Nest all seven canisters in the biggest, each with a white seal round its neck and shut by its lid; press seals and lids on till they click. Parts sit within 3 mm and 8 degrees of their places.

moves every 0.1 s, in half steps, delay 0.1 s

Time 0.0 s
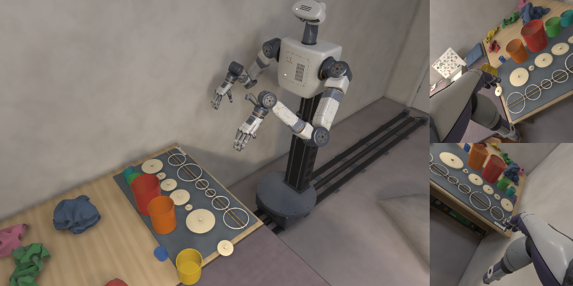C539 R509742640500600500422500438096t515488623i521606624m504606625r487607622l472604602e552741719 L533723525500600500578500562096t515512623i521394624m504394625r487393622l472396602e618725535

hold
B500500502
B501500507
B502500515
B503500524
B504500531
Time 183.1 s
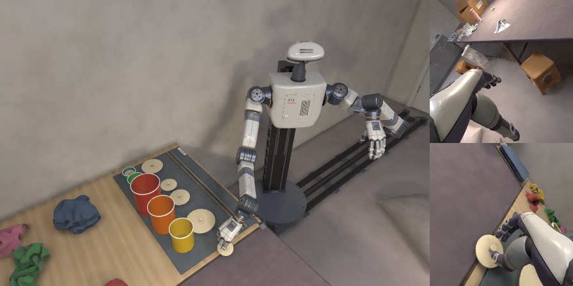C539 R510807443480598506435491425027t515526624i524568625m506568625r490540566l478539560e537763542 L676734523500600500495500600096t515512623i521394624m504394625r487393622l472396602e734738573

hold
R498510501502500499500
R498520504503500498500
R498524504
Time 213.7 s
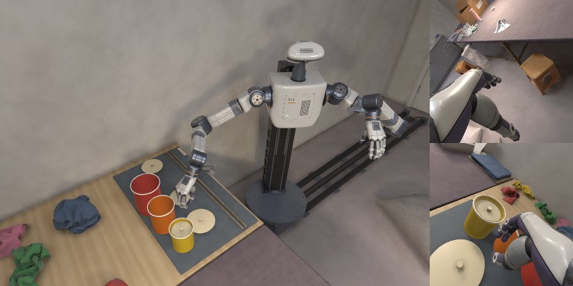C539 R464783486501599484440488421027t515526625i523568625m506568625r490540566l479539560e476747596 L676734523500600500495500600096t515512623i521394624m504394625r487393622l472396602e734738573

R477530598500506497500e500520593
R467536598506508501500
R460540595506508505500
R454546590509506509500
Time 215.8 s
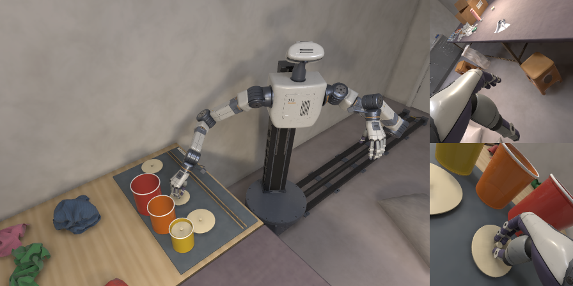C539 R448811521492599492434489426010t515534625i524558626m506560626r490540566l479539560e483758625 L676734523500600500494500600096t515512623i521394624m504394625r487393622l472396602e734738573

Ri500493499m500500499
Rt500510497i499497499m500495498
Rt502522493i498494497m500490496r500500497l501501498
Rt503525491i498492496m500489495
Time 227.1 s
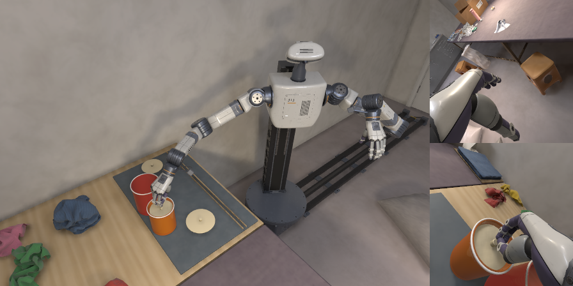C539 R435774481487598487448482416002t517548618i522565624m506566623r490540562l479539556e477745587 L676734523500600500494500600096t515512623i521394624m504394625r487393622l472396602e734738573

R499452582495504493500i501503502l500500503e482500577
R498472593494504492500r500500502l500500502e497526581
R490488606496506491500r500500502l500500502e511544583
R484496615496508491500l500500501
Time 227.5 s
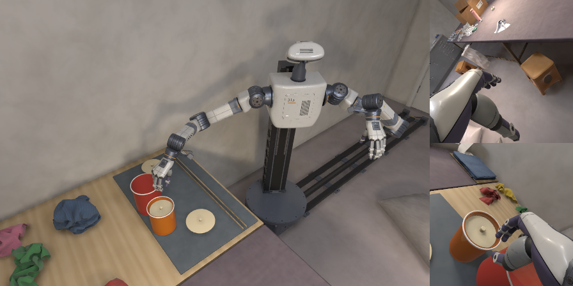C539 R435766500491598483445481419027t515526624i523568626m506568625r490540565l479539559e475748603 L676734523500600500494500600096t515512623i521394624m504394625r487393622l472396602e734738573

R478506617495510489500
R473512617496510488500
R468520617499510488500
R466526613501510492500
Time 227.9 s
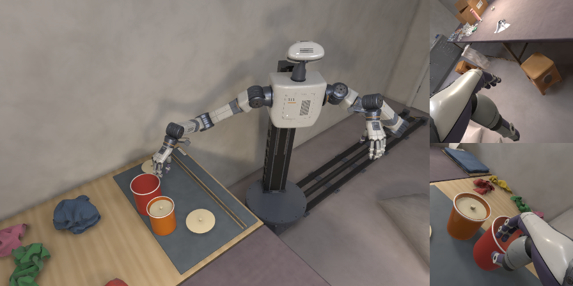C539 R431768523496598481438483423027t515526624i523568626m506568625r490540566l479539560e482759618 L676734523500600500494500600096t515512623i521394624m504394625r487393622l472396602e734738573

R465532609504512492500
R461534607504512492500
R457538602507512493500
R455542601508510494500e517506544
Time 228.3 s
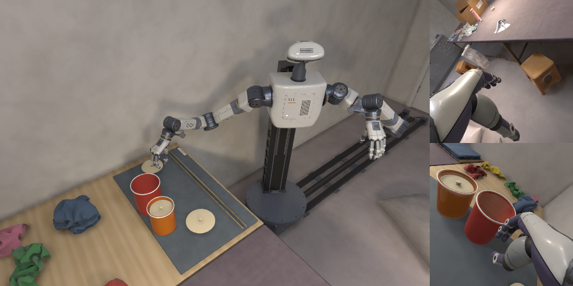C539 R423774545500599483431488428027t515526624i523568626m506568625r490540566l479539560e488764627 L676734523500600500494500600096t515512623i521394624m504394625r487393622l472396602e734738573

R453546595510510497500e512500541
R450548592512510499500
R448554589512512499500
R446558583513510501500
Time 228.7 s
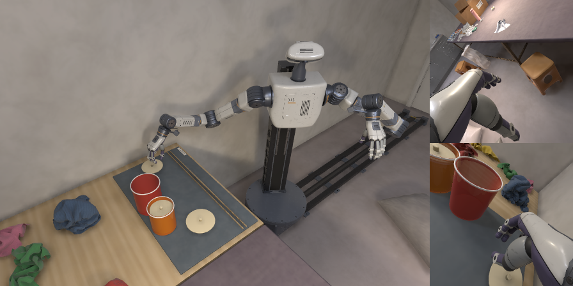C539 R413784565501600490426494433027t515526624i523568626m506568625r490540566l479539560e490764635 L676734523500600500494500600096t515512623i521394624m504394625r487393622l472396602e734738573

R444564577513510501500
R446570573513508501500
R453576558510508503500
R463576544507506503500
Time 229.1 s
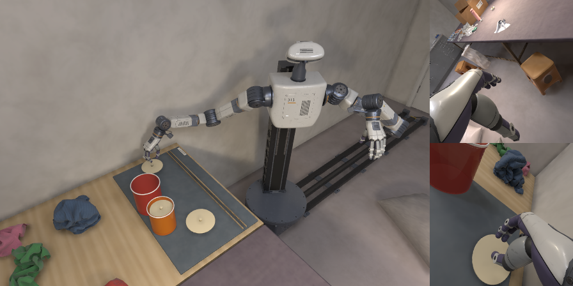C539 R403798580501600498422499437027t515526624i523568626m506568625r490540566l479539560e491764636 L676734523500600500494500600096t515512623i521394624m504394625r487393622l472396602e734738573

R479564522
R491548509503500500500
R498528501
R500510500
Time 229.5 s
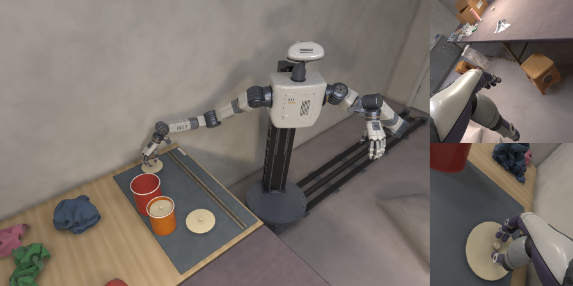C539 R400809583500600500422500438027t515526624i523568626m506568625r490540566l479539560e491765634 L676734523500600500494500600096t515512623i521394624m504394625r487393622l472396602e734738573

hold
hold
R499506498t500504500i500495500m500495500
R497512500498500501500
R497510500t500504500i500494500m500495500
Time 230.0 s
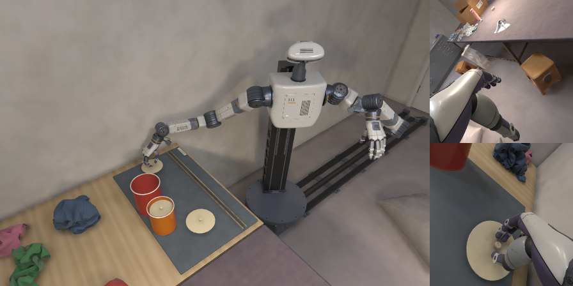C539 R400810583500600500421500438022t515528624i523565626m506565625r490540566l479539560e491766634 L676734523500600500494500600096t515512623i521394624m504394625r487393622l472396602e734738573

Rt500504500i500494500m500495500
Ri500494500m500495500
R500500500t500503501i500494500m500495500
Rt500504501i500494500m500495500
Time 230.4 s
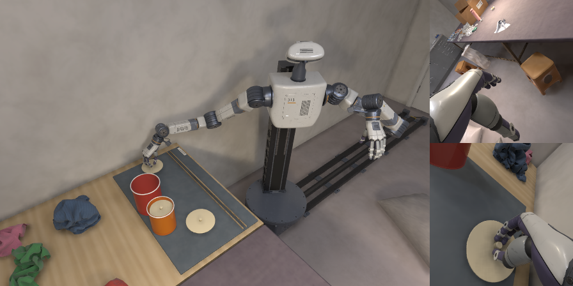C539 R400811583500600500422499438012t515532624i524558626m506559626r490540566l479539560e491766634 L676734523500600500494500600096t515512623i521394624m504394625r487393622l472396602e734738573

Rt500499500m500499500
Rt501511496i499495497m500495497r500500499l500500499
R500502500t502522491i498491495m500491494r500500497l501500497
Rt503526490i497490495m500489494
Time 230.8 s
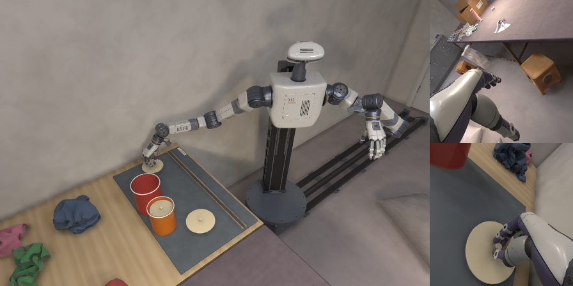C539 R400811583500600500421499438008t515533624i524554625m506557625r490540565l478539559e491766634 L676734523500600500494500600096t515512623i521394624m504394625r487393622l472396602e734738573

Rt502523491r500500497l501501497
Rt502523491i497489496m499488495r500500497
R502490499t502524490i498488495m499488494r500500497l500500498
R502474499m499487494r500500497l500500498
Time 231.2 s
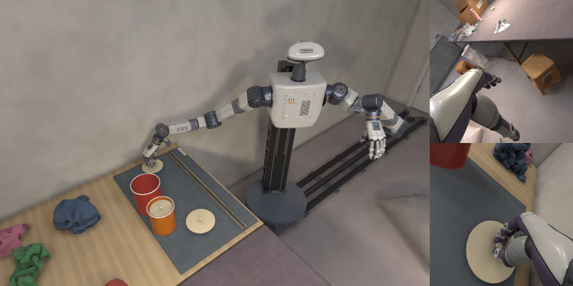C539 R400811583499600500422499438006t515535624i523555625m506557625r490540561l479540555e491766634 L676734523500600500494500600096t515512623i521394624m504394625r487393622l472396602e734738573

R514454492500502500500t503525490r500500497l500500498
R535436480497504502500i497488495l500501498
R556428468495506506500t503526489m498486493r500501498l500501498
R567426457493510507500l500501498
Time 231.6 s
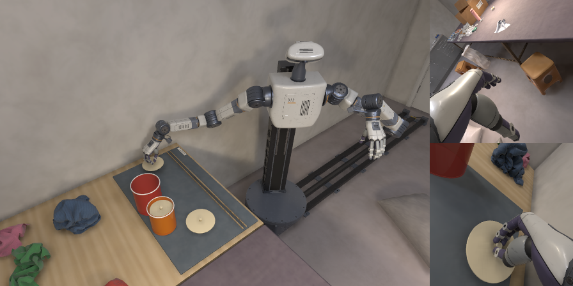C539 R404801580498600498420497440006t515535624i524554625m507558625r490540558l479541553e494767638 L676734523500600500494500600096t515512623i521394624m504394625r487393622l472396602e734738573

R572430449491512509500
R571434442491512509500r499501499l500501499
R568438437491510509500
R566438431491510509500
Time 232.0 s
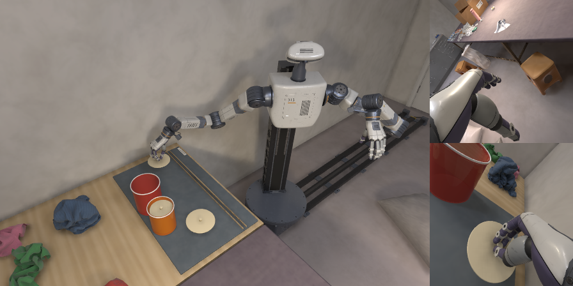C539 R418786569491599493416489446004t516537623i524553625m504557625r490541557l478542551e499771638 L676734523500600500494500600096t515512623i521394624m504394625r487393622l472396602e734738573

R564440427492510506500t502524490r500502499
R558440426493508505500
R553440420495506506500
R548442416496504505500e464482450
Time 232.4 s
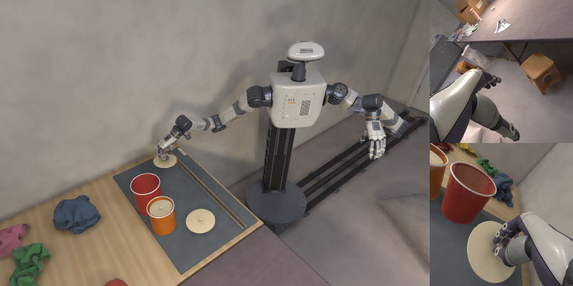C539 R430774554485598489414482453004t516537623i524553625m504557625r490543556l478542551e496772630 L676734523500600500494500600096t515512623i521394624m504394625r487393622l472396602e734738573

R542444411497504502500e455472441
R537446407t501523490m501485492e449462433
R530448405499500498500
R525452401502496496500
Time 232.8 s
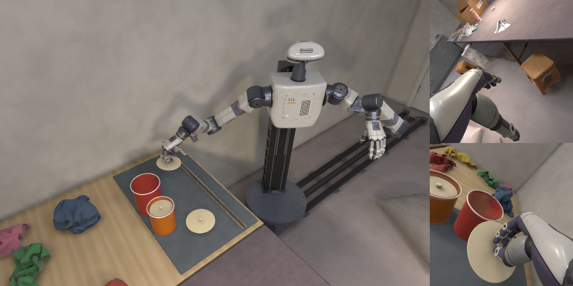C539 R438763536483598488413479455004t516537623i524553625m504557625r490543556l478542551e486765617 L676734523500600500494500600096t515512623i521394624m504394625r487393622l472396602e734738573

R518456398504494495500
R512460393504492495500
R504466392504492495500e458416424
R498474391504490492500
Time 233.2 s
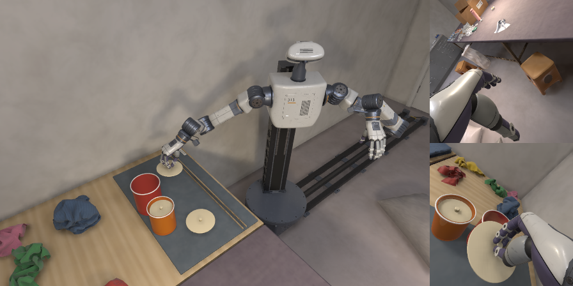C539 R441755517486598489414483452004t516537623i524553625m504557625r490543556l478542551e479755605 L676734523500600500494500600096t515512623i521394624m504394625r487393622l472396602e734738573

R491486398506490491500
R483498404506490491500t500523490i497488495
R479508409506490491500
R475530410506488491500
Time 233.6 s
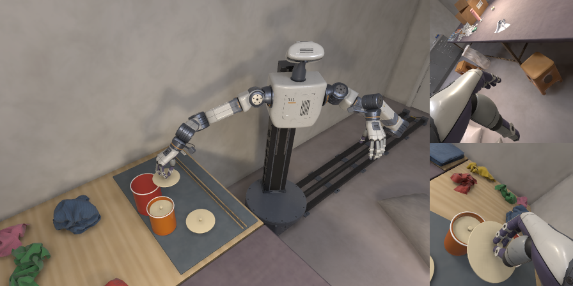C539 R439752495493600494417491446003t516537623i525552625m504557625r490543556l478542551e475738585 L676734523500600500494500600096t515512623i521394624m504394625r487393622l472396602e734738573

R475552414506488491500
R481570432505490494500
R487574455502492496500
R494568475502492499500
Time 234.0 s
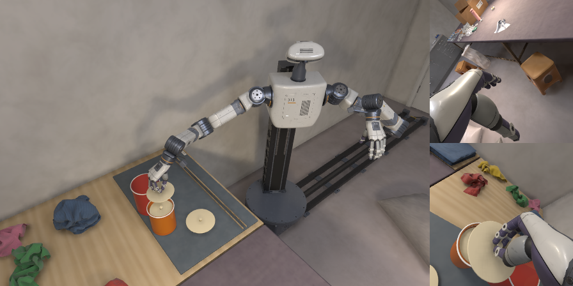C539 R434762480500600499420499440003t515537623i525552624m504558625r490543556l478542551e481739570 L676734523500600500494500600096t515512623i521394624m504394625r487393622l472396602e734738573

R499554488
R501532494500498500500
R500514497
Rt500523490m501484491
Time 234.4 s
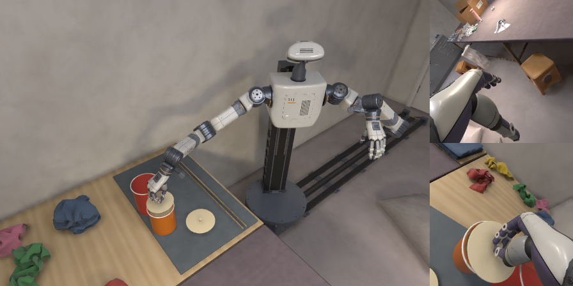C539 R433771478500600499422500438003t515537623i525552624m504558625r490543556l478542551e483741569 L676734523500600500495500600096t515512623i521394624m504394625r487393622l472396602e734738573

hold
hold
R502502496498500501500
R504506492498500504500
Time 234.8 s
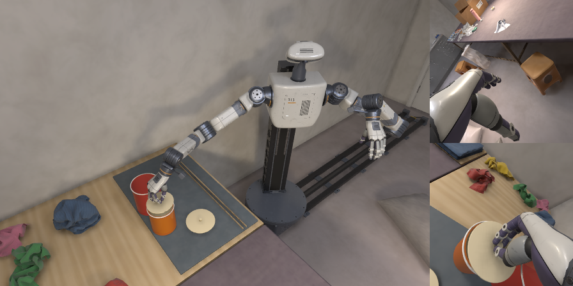C539 R433772478500600499422499438002t515537623i524551624m503557625r490543556l478542551e483742569 L676734523500600500494500600096t515512623i521394624m504394625r487393622l472396602e734738573

R506512491496500505500
R504516492495500506500t500523490i496492496m502483490
R502516496
R500514497
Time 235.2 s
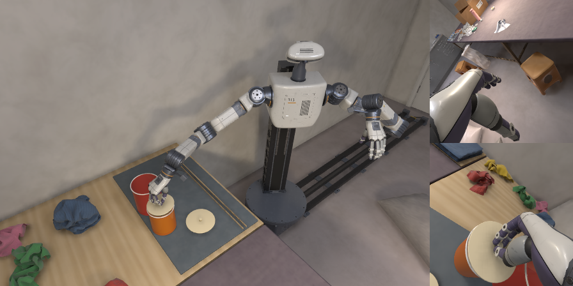C539 R434774476496600496422495438002t515537623i523551624m502557625r490543556l478542551e484744570 L676734523500600500494500600096t515512623i521394624m504394625r487393622l472396602e734738573

Rt500523490m504482490
R500504500
hold
hold
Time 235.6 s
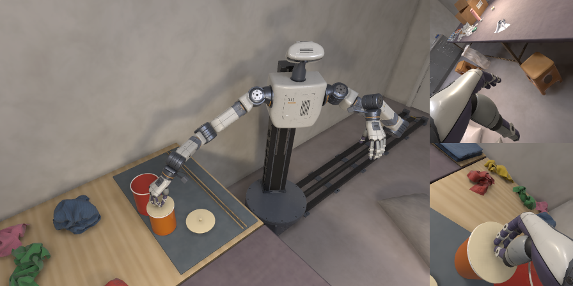C539 R434776476496600496422495438002t514537623i522551624m501557625r490543556l478542551e484744570 L676734523500600500494500600096t515512623i521394624m504394625r487393622l472396602e734738573

Rt499522490m504482489
R500506500
R500516500m503483490
R500526500i499491496m502483491
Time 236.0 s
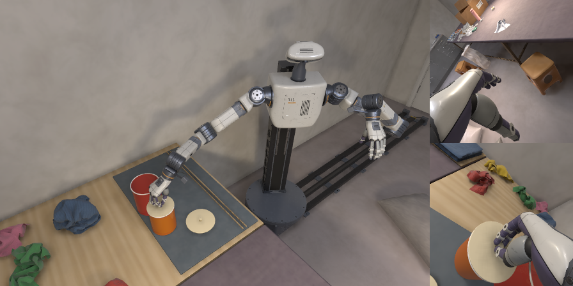C539 R434776476496600496422494438003t513536623i522551624m505559625r490543556l478542551e484744570 L676734523500600500494500600096t515512623i521394624m504394625r487393622l472396602e734738573

R500536500i499493497m500484492
R500546500m499485493
R500556500t506524490i498492496m500485494
R499560498
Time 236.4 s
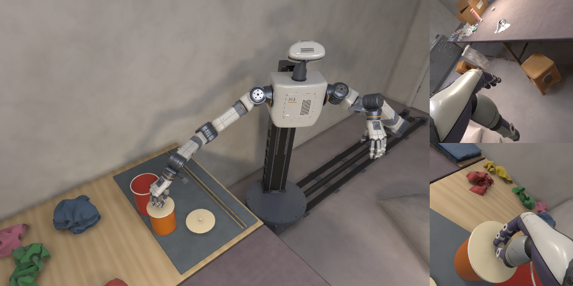C539 R434777476495600494421492439002t513538622i523549623m506560625r490543556l478542551e484745570 L677734524500600500494500600096t515512623i521394624m504394625r487393622l472396602e734738573

hold
R498558497
hold
hold
R497540495
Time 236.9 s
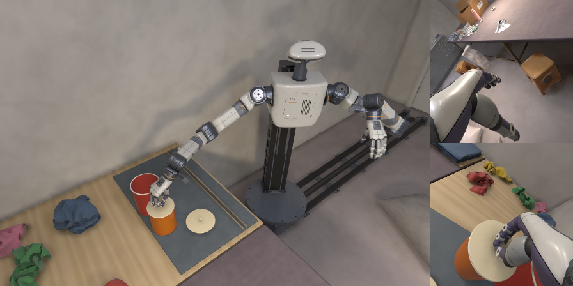C539 R434778476495600494422492438000t513539622i523546622m505561625r490543556l478542551e484746570 L677734524499600499494500600096t515512623i521394624m504394625r487393622l472396602e734738573

R497518495
R500480493
R503440490
R508400487
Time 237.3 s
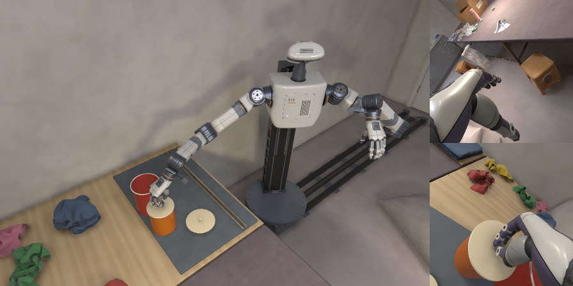C539 R434774475496600497422495438000t514540622i523547622m505562627r490543556l478542551e484744569 L675734522500600500495500600096t515512623i521394624m504394625r487393622l472396602e734738573

R513376488t503519492m501480491
R516368488498502501500t503519491i498495498m500478489
R514376485500506500500t503520491m499479490
R510382486500514500500
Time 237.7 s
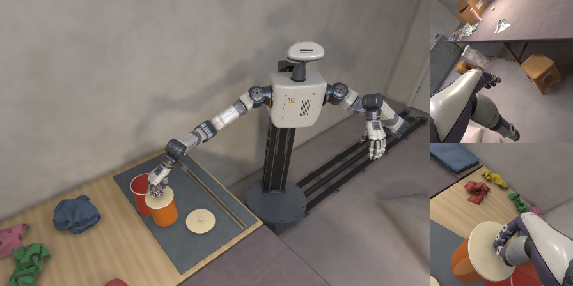C539 R437750472496600496421494440000t514540622i522546622m501559626r490543556l478542551e485734561 L676734523500600500494500600096t515512623i521394624m504394625r487393622l472396602e734738573

R505388494500522500500t504522491m505483492
R486406522500526500500
R464428553500528500500
R443458578500528500500t507521491m498477489
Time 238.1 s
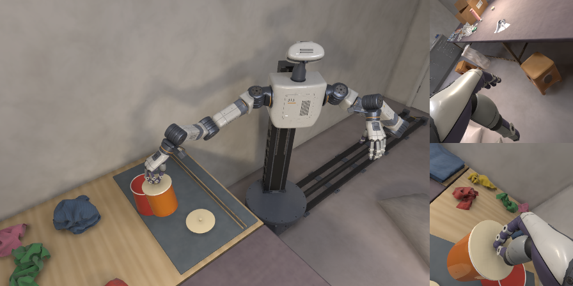C539 R435732474496600497413495452000t512541622i522544621m508564629r490543556l478542551e487725555 L676734522500600500494500600096t515512623i521394624m504394625r487393622l472396602e734738573

R432482588500526500500t508521490i499498499m496475487
R430498592500520500500
R434500589500514500500t510521490i500500501e457500567
R440500585t512521490i501502501m493473486
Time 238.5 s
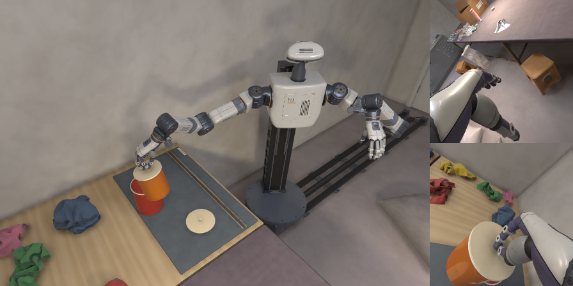C539 R420730494495600497406494468000t510541622i521541620m512565629r490543556l478542551e479724567 L676734523500600500495500600096t515512623i521394624m504394625r487393622l472396602e734738573

R448500574i501503502m493472485
R460502558
R474504539t512521490
R488502518t511520491i499497498m499475487
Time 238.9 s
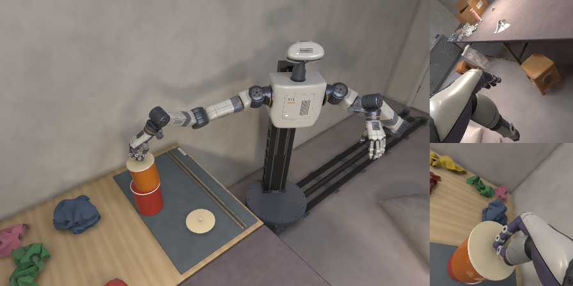C539 R411731506495600497405495468000t513541622i522544622m506563628r490543556l478542551e474724578 L676734523500600500494500600096t515512623i521394624m504394625r487393622l472396602e734738573

Rt505521491m499478489
Rt505522490i498494497m501480490
R503502500t505517492m501492496
hold
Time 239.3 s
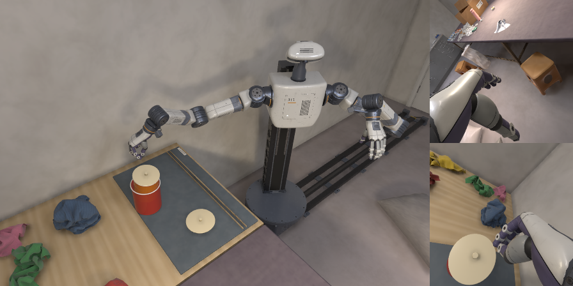C539 R411730507495600497405494468000t513546621i523546623m504550623r490543556l478542551e473724579 L676734523500600500494500600096t515512623i521394624m504394625r487393622l472396602e734738573

Rt505517492
hold
hold
R503512500t505516493i498493497
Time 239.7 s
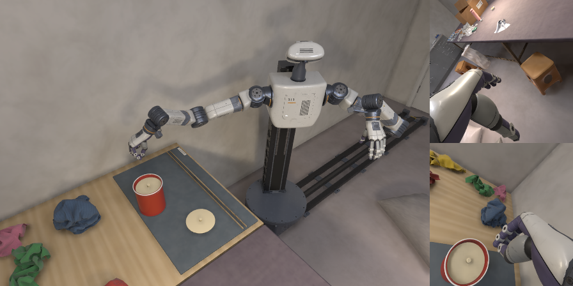C539 R411731507495600497405495468000t513547621i522546623m504550623r490543556l478542551e473724579 L676734523500600500494500600096t515512623i521394624m504394625r487393622l472396602e734738573

R502528499t504505497i500501500m502498498r500498502l500499501
R502548499502500499500t502488501i502514502m502511501r500498504l501499504
R503566500502500496500t501479503i502521503m500517503r500498509l501498508
R504584499i501517502m501515502l501498506
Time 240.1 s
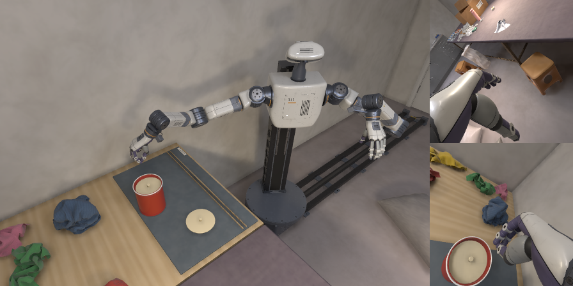C539 R412740507496600498405496468008t514537622i524559625m505560624r490541561l479540555e473728582 L676734523500600500494500600096t515512623i521394624m504394625r487393622l472396602e734738573

R506594498502500496500i500510501l500499504
R507600500502500496500i500503500r500500502
R506598501502500496500t501499500i499501499l500500501
R504588499
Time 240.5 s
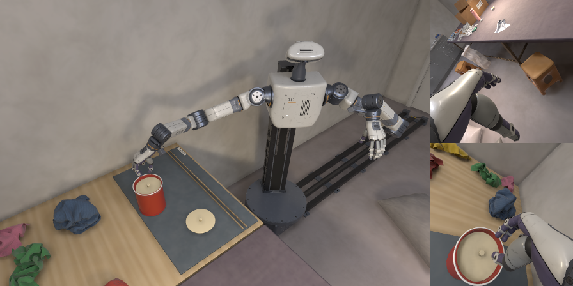C539 R413759507499600499405499468027t514526624i524568626m506568625r490540566l479539559e473735586 L676734523500600500494500600096t515512623i521394624m504394625r487393622l472396602e734738573

R503574498500500497500
R502554499
R500536500m500499500
R500520500
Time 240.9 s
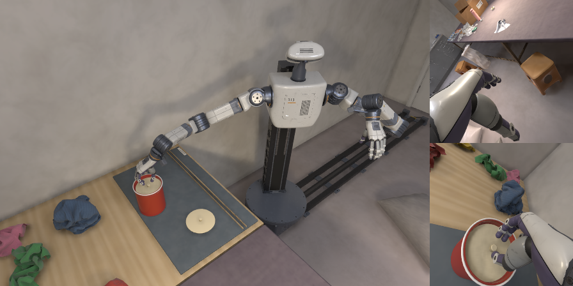C539 R413772507500600500405500468027t515526624i523568625m506568625r490540566l479539559e475740587 L676734523500600500494500600096t515512623i521394624m504394625r487393622l472396602e734738573

R500506500
hold
hold
R501506502t500504500i500497500m500495500
R501512502
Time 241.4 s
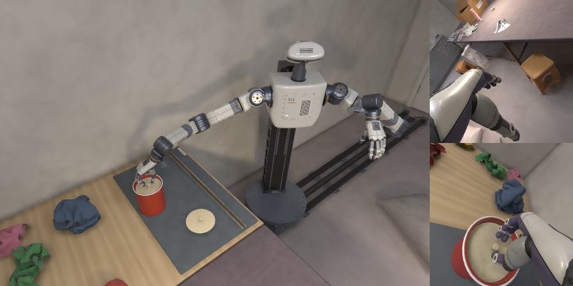C539 R413772507500600500405500468027t515526624i523568625m506567625r490540566l479539559e475740588 L676734523500600500494500600096t515512623i521394624m504394625r487393622l472396602e734738573

R501516502i500496500m500495500
R498514501501502502500t500503500i500496500m500495500
R500510500t500503500i500496500m500495500
R500504500t500503500i500496500m500495500
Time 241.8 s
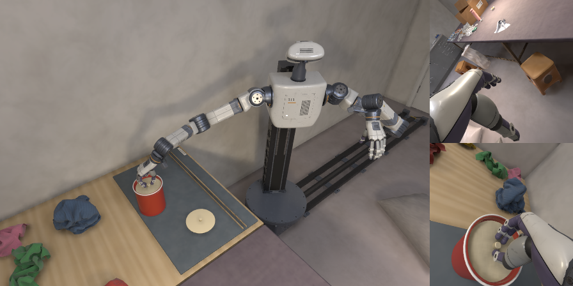C539 R413775507499600500405499469016t515531624i523563625m506560625r490540566l479539559e475741588 L676734523500600500494500600096t515512623i521394624m504394625r487393622l472396602e734738573

Rt500503500i500496500m500495500
Rt500503500i500496500m500500499
Rt500499500i500496500m500501499
Rt500501500i500501500m500498499
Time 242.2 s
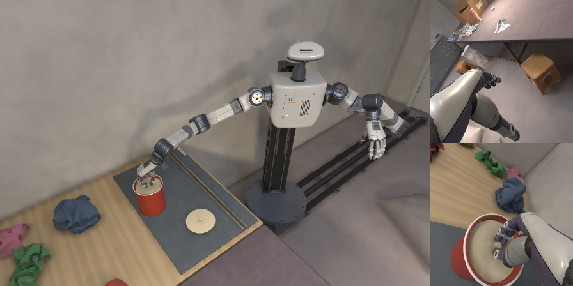C539 R413775507499600500405499469011t515533624i524559625m506558625r490540566l479539559e475741588 L676734523500600500494500600096t515512623i521394624m504394625r487393622l472396602e734738573

Rt501511497i499496498m500492498r500500499l500500499
Rt502519494i498492497m499489496r500500497l501500497
Rt502519493i498491497m499489495
Rr500500497l501501497
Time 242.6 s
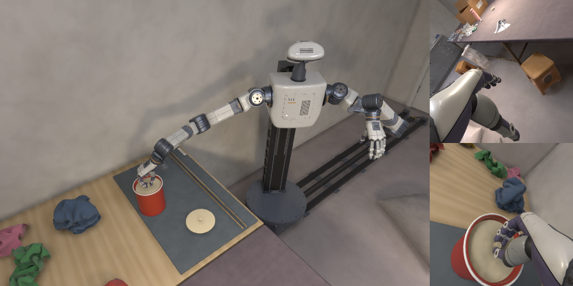C539 R413776507499600500405499469007t515535624i523558625m506556625r490540563l479539557e475741588 L676734523500600500494500600096t515512623i521394624m504394625r487393622l472396602e734738573

Rt502518493i499491497r500500497
Rt502519493m500489495l500500498
Rr500500497l500500498
Rt502520493l500500498
Rt501520492r500501497l500501498
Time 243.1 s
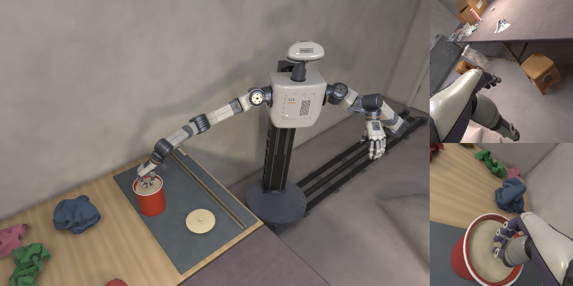C539 R413776507499600500405499469007t516535624i524557625m506556625r490540559l479540554e475741588 L676734523500600500494500600096t515512623i521394624m504394625r487393622l472396602e734738573

Rl500501498
R500498500m499488494
R500490500r499501498l500501499
R500482500
R502474499t501521492i498490496r500501499
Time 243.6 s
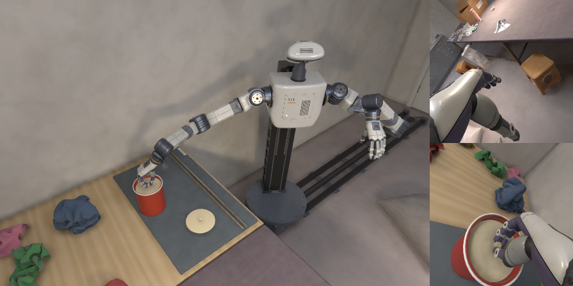C539 R413775507499600500405499469007t516535624i524557625m506556626r490542556l478542551e475741588 L676734523500600500494500600096t515512623i521394624m504394625r487393622l472396602e734738573

R503472500t502524490i497489495m499486492r500501499
R501476502t502526489i497488495m499485492
hold
R500492500
